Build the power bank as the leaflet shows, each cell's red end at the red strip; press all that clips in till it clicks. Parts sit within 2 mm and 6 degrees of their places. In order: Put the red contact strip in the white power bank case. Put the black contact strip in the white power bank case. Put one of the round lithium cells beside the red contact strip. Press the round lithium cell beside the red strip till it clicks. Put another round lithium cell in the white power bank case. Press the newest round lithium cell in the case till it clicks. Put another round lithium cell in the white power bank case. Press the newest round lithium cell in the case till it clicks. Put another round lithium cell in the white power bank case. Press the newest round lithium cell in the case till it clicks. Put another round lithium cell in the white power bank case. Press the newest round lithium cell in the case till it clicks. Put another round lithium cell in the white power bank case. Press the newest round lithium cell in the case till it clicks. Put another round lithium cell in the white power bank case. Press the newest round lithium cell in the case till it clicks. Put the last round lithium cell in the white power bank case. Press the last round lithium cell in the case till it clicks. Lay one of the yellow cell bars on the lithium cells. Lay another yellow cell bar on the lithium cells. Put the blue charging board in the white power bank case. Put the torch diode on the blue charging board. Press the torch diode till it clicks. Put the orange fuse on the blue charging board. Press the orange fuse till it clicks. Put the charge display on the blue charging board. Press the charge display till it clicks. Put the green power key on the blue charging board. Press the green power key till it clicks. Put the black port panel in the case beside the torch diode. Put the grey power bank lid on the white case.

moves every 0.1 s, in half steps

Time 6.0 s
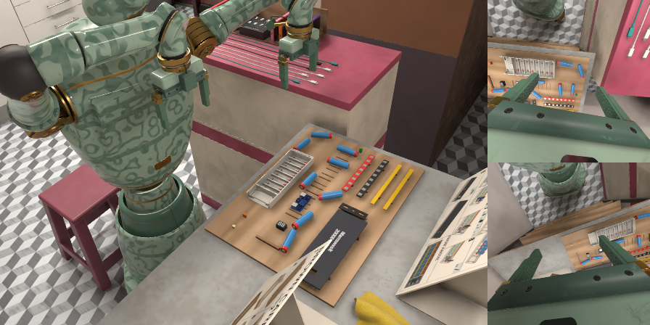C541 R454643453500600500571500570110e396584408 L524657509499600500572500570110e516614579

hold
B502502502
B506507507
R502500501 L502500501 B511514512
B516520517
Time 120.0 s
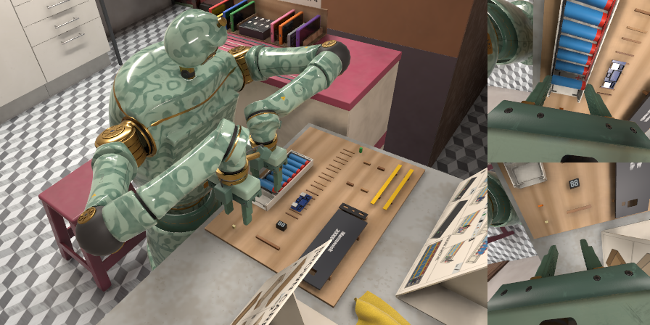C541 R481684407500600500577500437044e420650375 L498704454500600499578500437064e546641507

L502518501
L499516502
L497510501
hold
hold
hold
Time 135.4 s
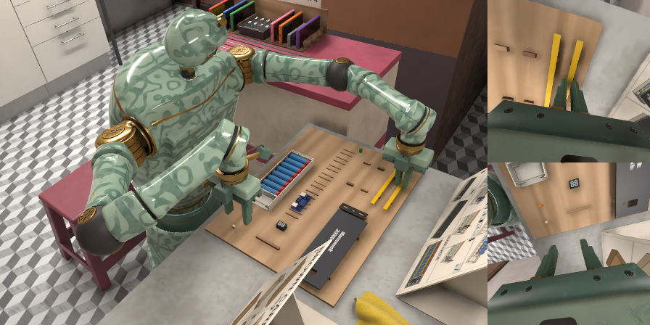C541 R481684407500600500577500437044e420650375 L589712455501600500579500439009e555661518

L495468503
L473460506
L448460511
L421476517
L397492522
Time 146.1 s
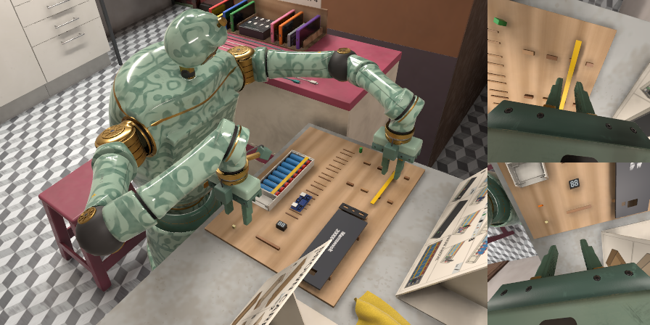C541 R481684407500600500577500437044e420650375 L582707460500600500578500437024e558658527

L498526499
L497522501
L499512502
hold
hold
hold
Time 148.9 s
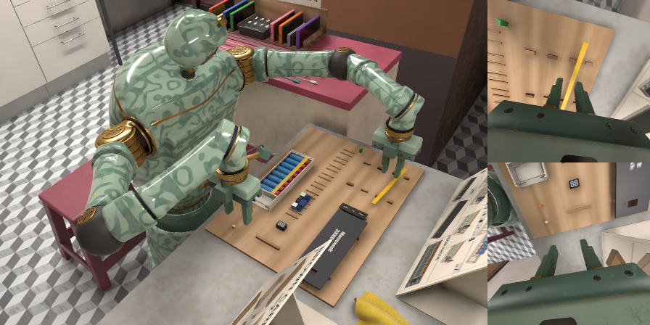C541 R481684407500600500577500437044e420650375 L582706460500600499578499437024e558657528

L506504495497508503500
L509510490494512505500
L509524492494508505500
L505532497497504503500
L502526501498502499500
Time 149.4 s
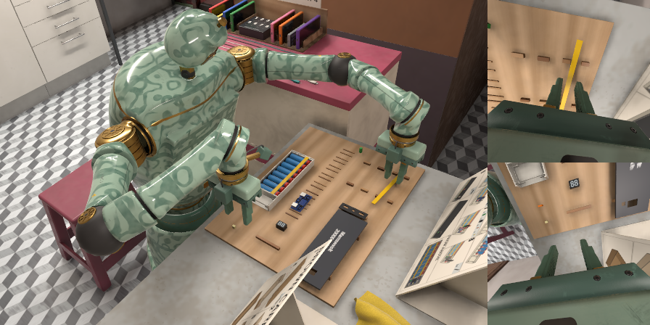C541 R481684407500600500577500437044e420650375 L584711459496600496574500432024e558661526

L498514499
hold
hold
hold
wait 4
L500498500500500500476
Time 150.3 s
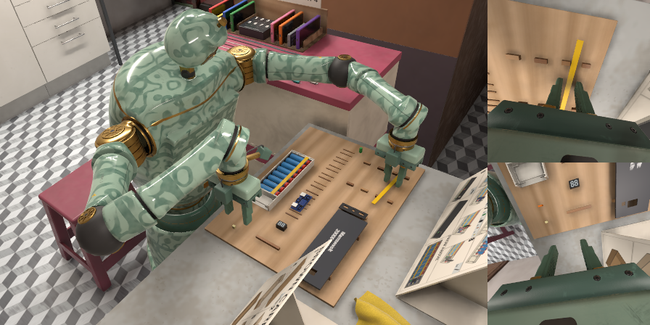C541 R481684407500600500577500437044e420650375 L584713458497600495573499432024e558663527

hold
hold
hold
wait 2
L497484503
L490466505
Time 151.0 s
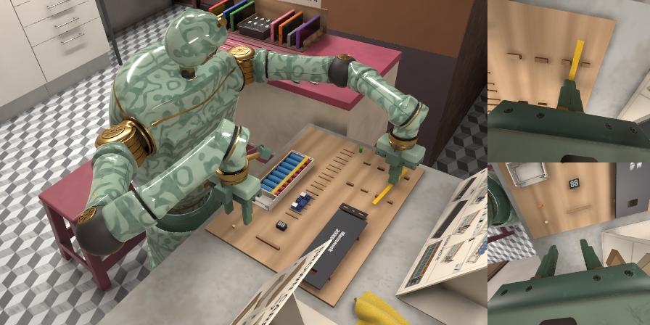C541 R481684407500600500577500437044e420650375 L584711459497600495573499432000e558662527

L466456508
L464466507
L484486505502500501500
hold
hold
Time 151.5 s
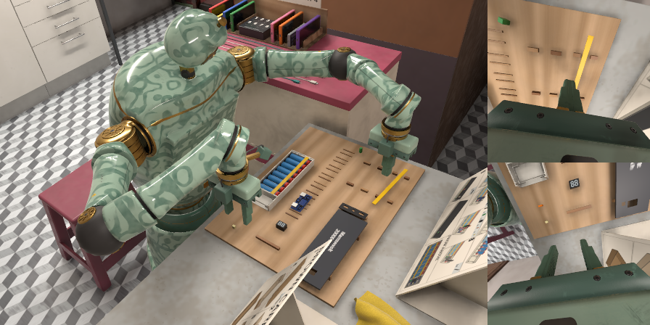C541 R481684407500600500577500437044e420650375 L579705460497600496573499432000e558658529

hold
L509502499500500500524
L521506494
L525506493499500502500
L523506495
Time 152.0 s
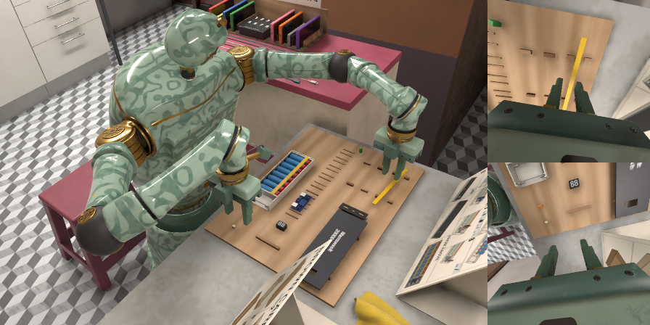C541 R481684407500600500577500437044e420650375 L582706459496600496573500432024e558659527

L512502495500500500500
hold
hold
hold
L499504502
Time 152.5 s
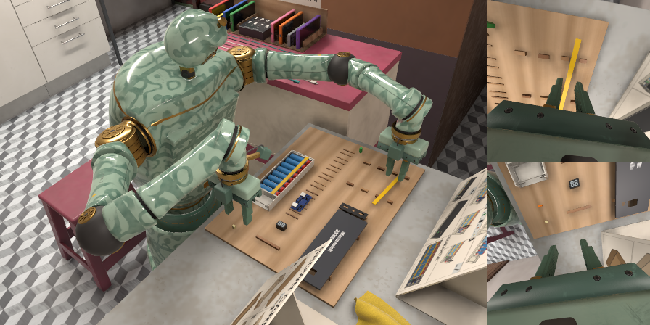C541 R481684407500600500577500437044e420650375 L584707458496600496573501432024e557659525

L499510502501500498500
L497520501
L497528501
L499522502
L499512502
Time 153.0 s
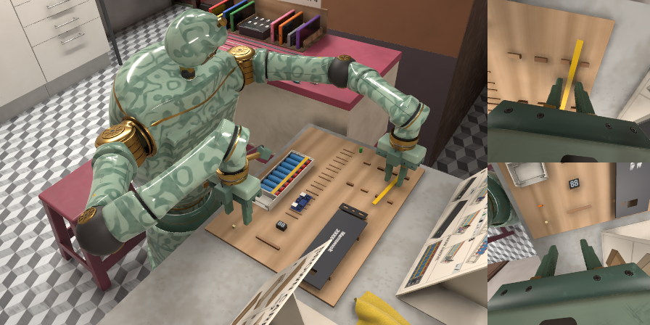C541 R481684407500600500577500437044e420650375 L584712458497600497573500432024e558662526

L499506502
hold
hold
hold
L500498500500500500476
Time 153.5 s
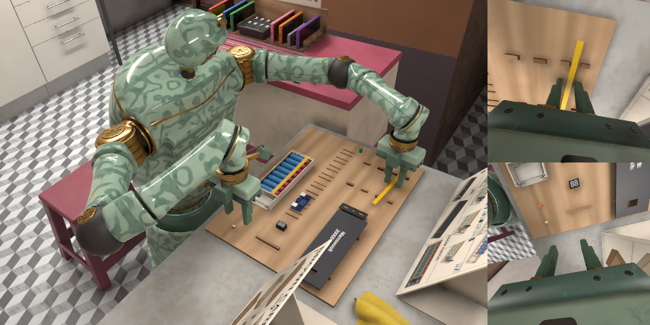C541 R481684407500600500577500437044e420650375 L584713458497600497573500432022e558663526

hold
hold
L497498501
hold
hold
hold
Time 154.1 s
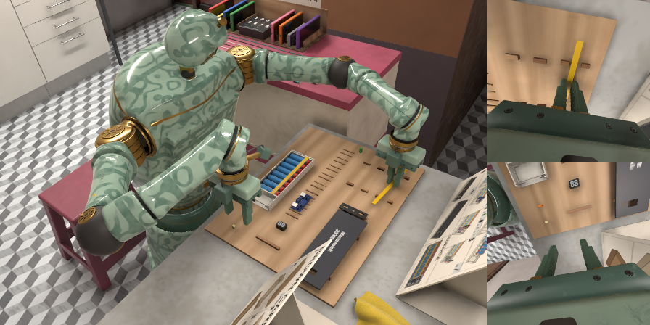C541 R481684407500600500577500437044e420650375 L584713458497600497573500432009e558663526

L497482501
L489466503
L463454509500498500500
L436454517
L407470523502498501500
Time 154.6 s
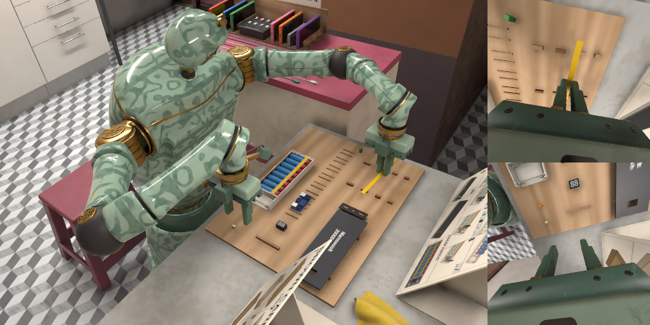C541 R481684407500600501577501437044e420650375 L577704460498600496574499433009e559658530

L389490525503496499500
L382498527
L381500529504498501500
L381500529504496501500
L381502529504496501500
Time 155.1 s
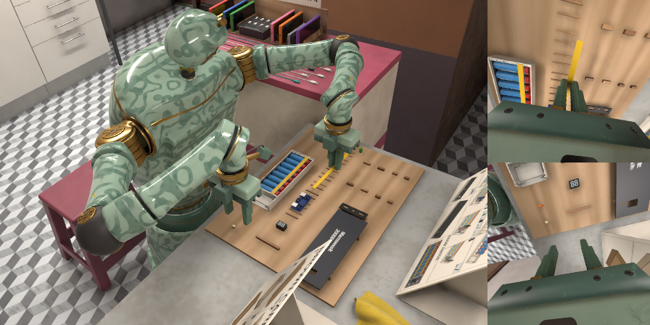C541 R481684407500600501577501437044e420650375 L542703468500600498577498436009e559653538

L381502529504496501500
L382500527
L386500527504498501500
L397502526504496501500
L429510517
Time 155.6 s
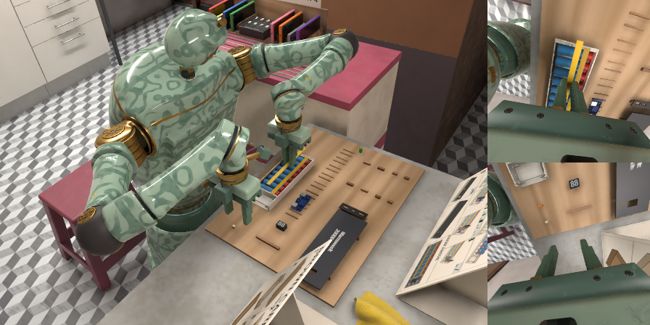C541 R481684407500600501577501437044e420650375 L515703474501600500578499438009e557645532

L462514509
L482510505
hold
hold
hold
L500508500497500501500
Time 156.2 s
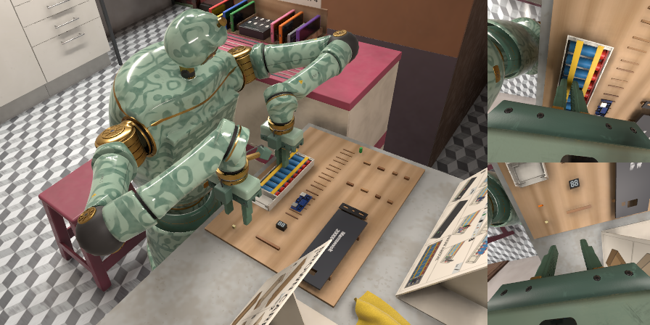C541 R481684407500600500577500437044e420650375 L510705475500600500578500438009e556645529

L500514500495502503500
L499512502
L500506500
L499502502
hold
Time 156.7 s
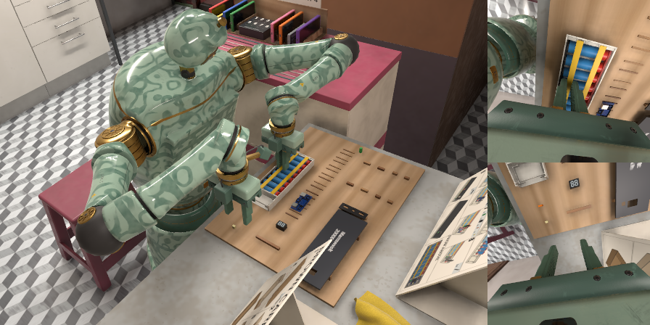C541 R481684407500600500577500437044e420650375 L510708475499600498578500437009e557648530

L499500502
L499502502503500499500
hold
hold
L498502499501500498500
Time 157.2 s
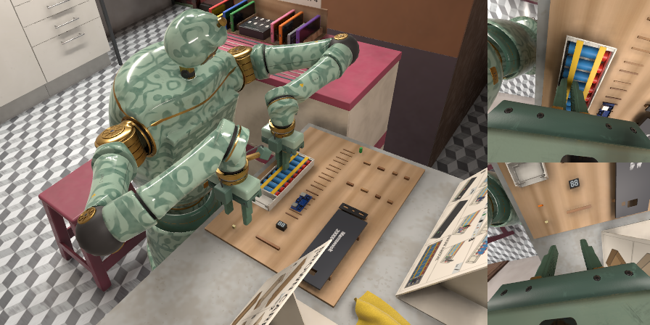C541 R481684407500600500577500437044e420650375 L510708476499600499578500437009e557648530

hold
hold
hold
L500500500
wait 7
L500500500500500500510
L500500500500500500505
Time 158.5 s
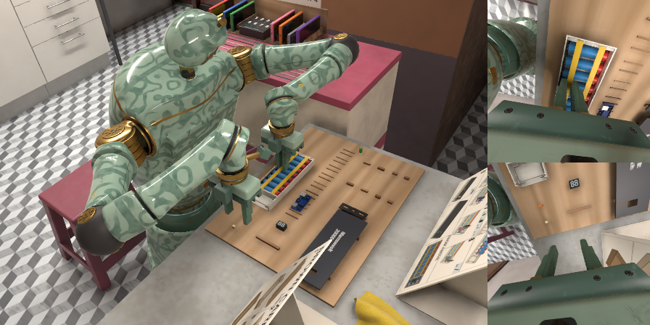C541 R481684407500600500577500437044e420650375 L510708475500600500578500437016e557647529

hold
L499492502
L497482501
L497482501
hold
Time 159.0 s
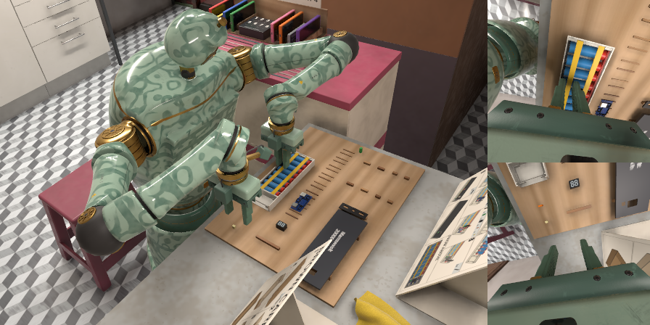C541 R481684407500600500577500437044e420650375 L510706475500600500578500437014e556645529

hold
hold
hold
R491500489 L501490490
R477500474 L507482473500498500500
R458500447 L514486437500496500500
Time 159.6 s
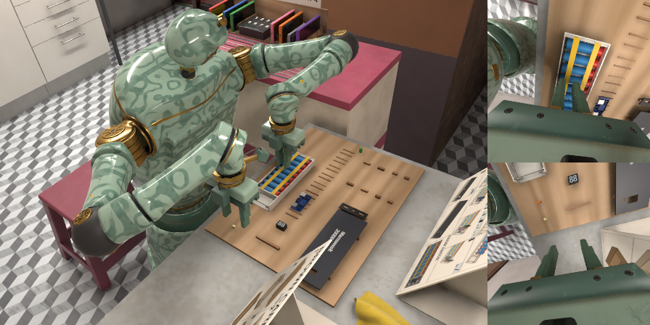C541 R479684404500600500577500437044e416651374 L511704473500600500578500438014e556644528

R445498430 L519494407500496500500
R454500441 L523498394500496500500
R472500464 L524500398498496499500
R488498486 L519508428
L510514461499498497500
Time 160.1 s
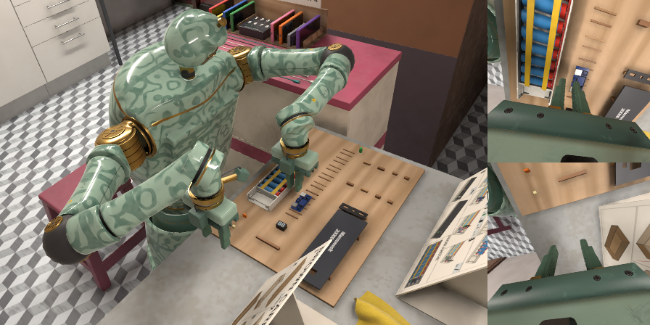C541 R469684392500600501577501437044e403653374 L516703449499600501580501441014e550646511

L503510484
hold
hold
hold
L506504500
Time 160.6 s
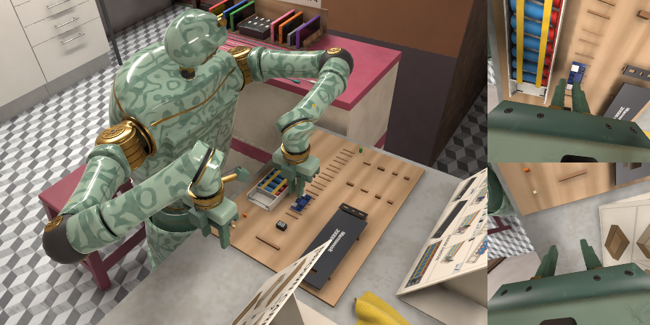C541 R469684392500600500577501437044e403653374 L517705446500600500581500441014e549647509

L511512499
L508522501
L501530503
R498498499 L499526502498500499500
L500514500
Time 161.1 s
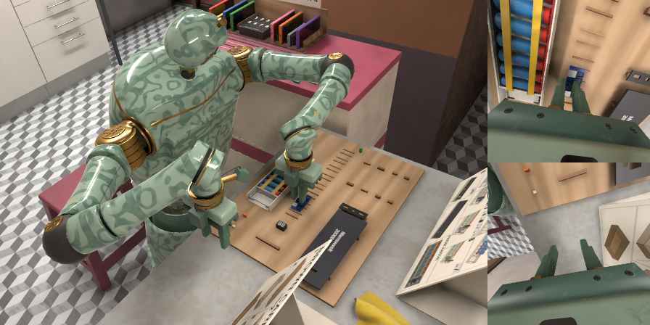C541 R469684391500600500577501437044e403653374 L519711446500600500581500441014e550652510

L500506500
hold
hold
hold
L497498501500500500486
hold
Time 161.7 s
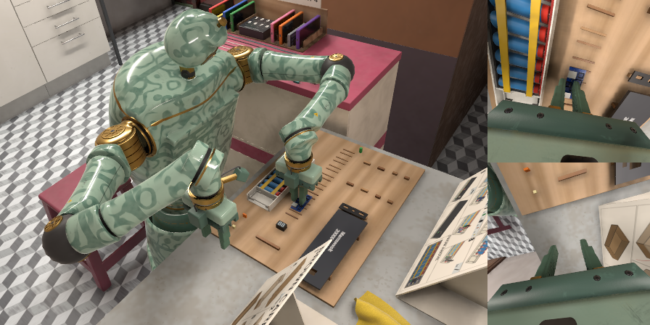C541 R469684391500600500577501437044e403653374 L519712446500600500581500441014e550652510

hold
hold
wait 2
L500484500
L499468502
L499458502
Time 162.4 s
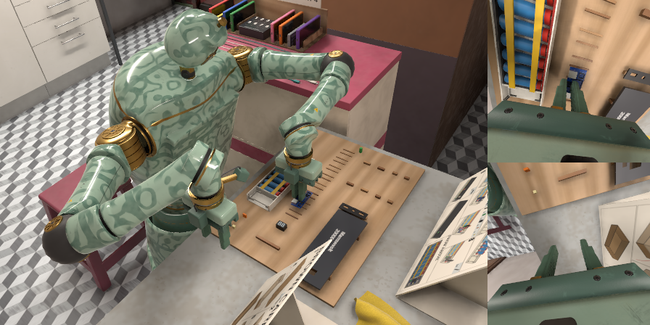C541 R469684391500600500577501437044e403653374 L519708446500600499581499441009e550650510

L496458501500496500500
L487474502500478500500
L476490503500460500500
L464498501499440502500
L455500502499424502500e481468486
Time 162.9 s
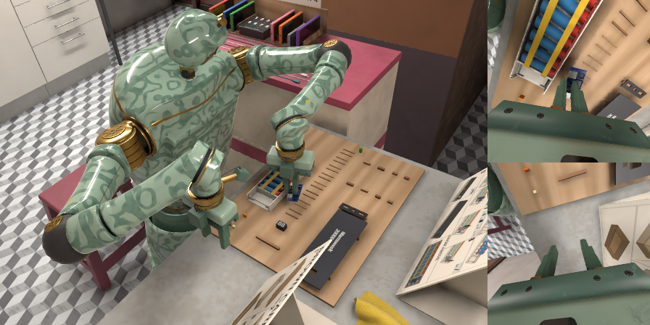C541 R469684391500600500577501437044e403653374 L512703446500600499597500475009e547641509

L451498503500416500500
L449498503500414500500
L449498503499414502500
L451500503499416502500
L453502502499420502500
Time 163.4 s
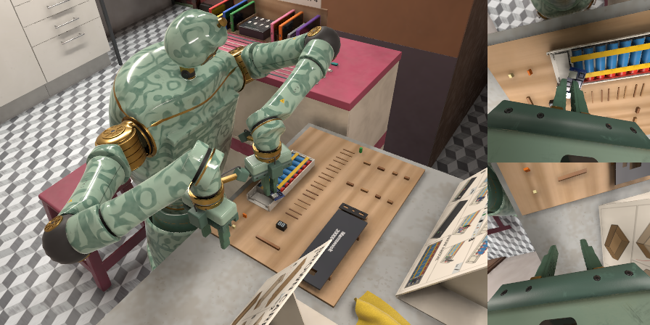C541 R469684391499600500577501437044e403653374 L499703446500600500584500554009e538629503

L457504503499428502500
L472510504498450499500
L485516501498474499500
L494512500499490502500
hold
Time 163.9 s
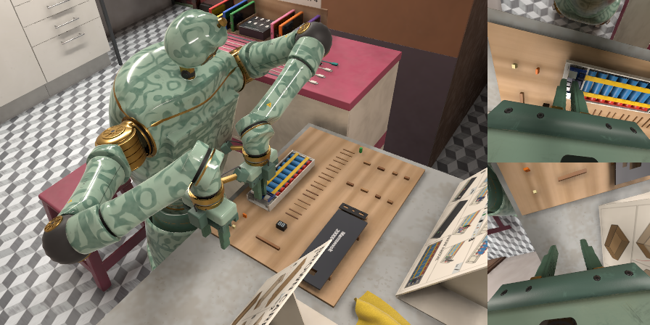C541 R469684391500600500577501437044e403653374 L493706446500600500563500578009e532624500

L499498502500500500500
hold
L500502500
L500512500500498500500
L500522500
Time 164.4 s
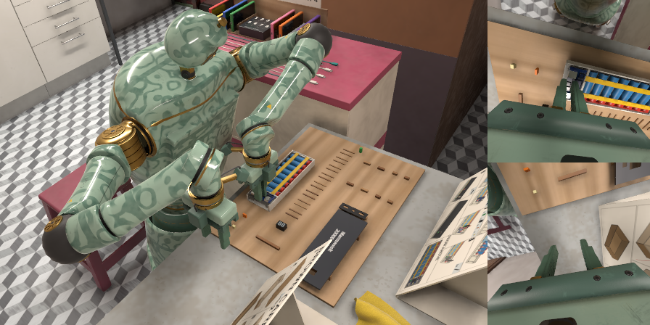C541 R469684391500600500577501437044e403653374 L493707446500600500562500579009e532625500

L500518500498500499500
L500510500
L497506501
L497506501
L500508500
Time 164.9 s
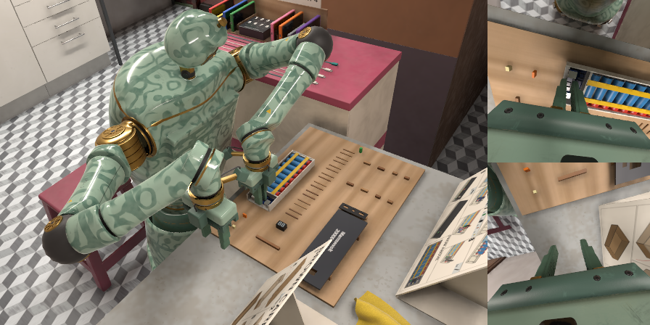C541 R469684391500600500577501437044e403653374 L493711446500600499562501579009e532626499

L500510500
L500514500
L500518500
hold
hold
L499508502
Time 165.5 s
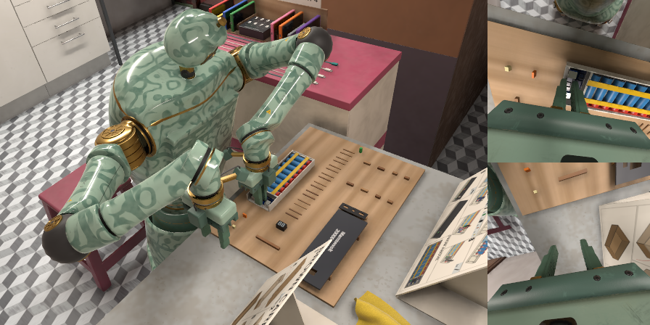C541 R469684392500600500577500437044e403653374 L493711446500600499562501579009e532627499

L499500502
L499498502
R499498502
hold
hold
L500498500501500498510
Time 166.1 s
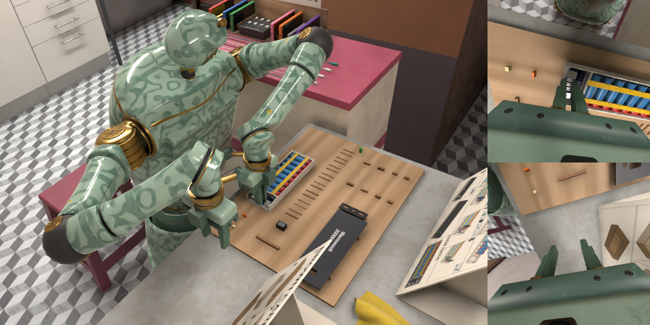C541 R469684391500600500577501437044e403653374 L493711446500600499562501578009e533627499

L500498500501500498504
L499492502
L499480502
L500472500
L498470499
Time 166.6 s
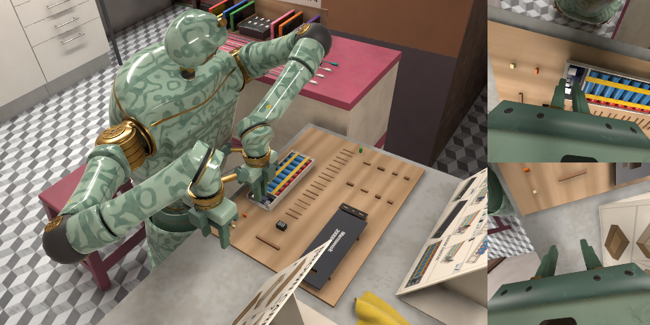C541 R469684391500600500577501437044e403653374 L493707446500600499562500579013e532624500

L499476502
hold
hold
hold
hold
R491498489 L492492493500500500504
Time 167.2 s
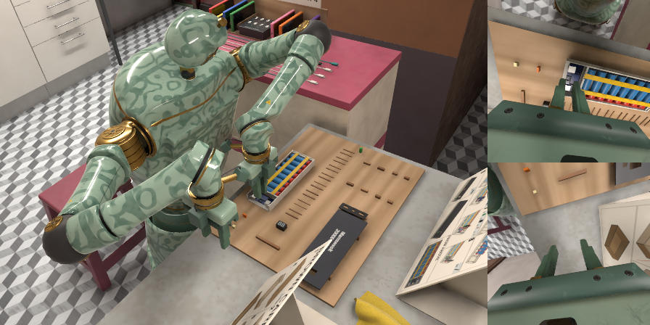C541 R469684391500600500577501437044e403653374 L493705446500600499562500578013e532623501

R477500472 L479486481
R458500449 L457488457500498500500
R445498430 L439496434500496500500
R454500441 L428500424e440534431
R472500464 L430502429500498500500e448552433
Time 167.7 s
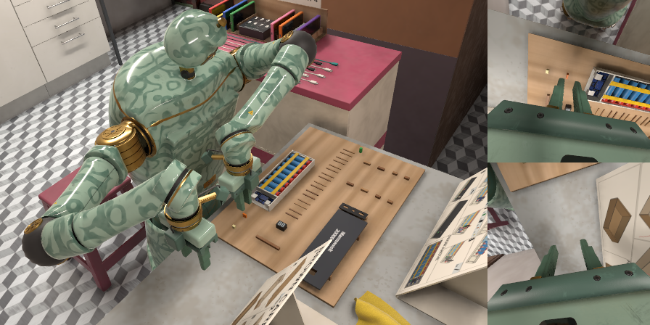C541 R459684379500600501577501436044e391656375 L483702435500600500561500580017e520626489

R488498484 L453510451e469552452
R497498497500500500500 L472516474
L488510490
hold
L500500500
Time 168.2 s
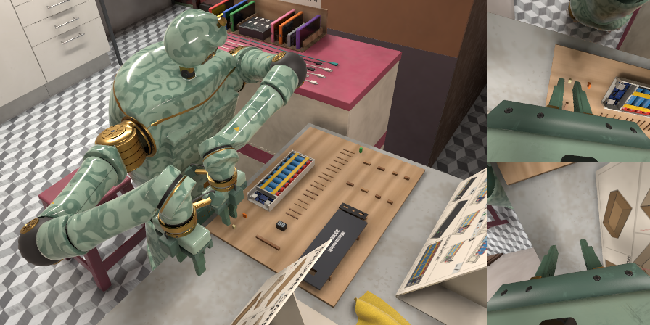C541 R457684376499600501577501437044e390656375 L474705425500600500560500580017e514633482

hold
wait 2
L506504500500502500500
L513512500
L510524501500502500500
L504530501
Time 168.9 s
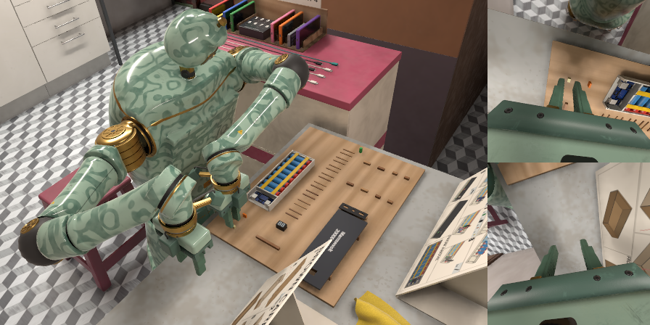C541 R457684376499600501577501437044e390656375 L476708425500600500561500579017e516636481

L500524500
L499516502
hold
hold
hold
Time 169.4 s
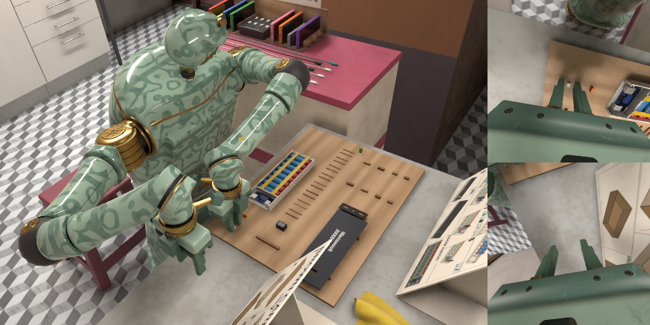C541 R457684376499600501577501437044e390656375 L476712425500600500561500579017e516638481

L498500499499500502482
hold
L499498502500500500500
hold
hold
L500500500
